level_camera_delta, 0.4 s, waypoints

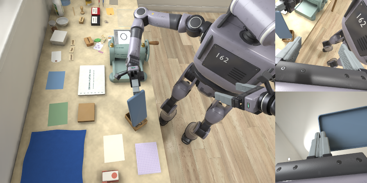R 62 658 409, 8 -19 -98, 19 97 -17, 2. L 386 504 336, -33 66 67, 90 0 44, 94. Camera 911, 9 85 53, 99 -10 0

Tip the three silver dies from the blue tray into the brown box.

R449517519487494471498 L500500500
